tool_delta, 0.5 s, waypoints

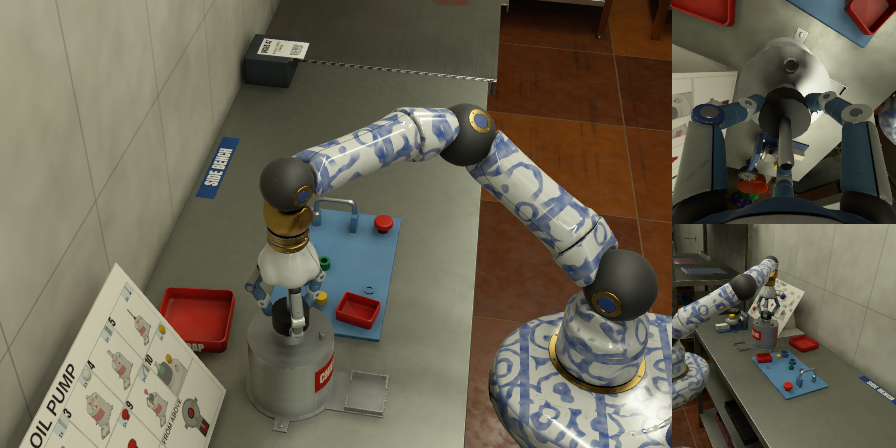R -47 986 933, 1 100 0, 96 -1 -27, 51, tips 0 -33 146, 30 17 146, -29 17 146. Base. Camera 1159, 2 65 76, 100 -2 0

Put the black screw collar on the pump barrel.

R501501500500500566484t500523491i470483485m529485487 B500500500
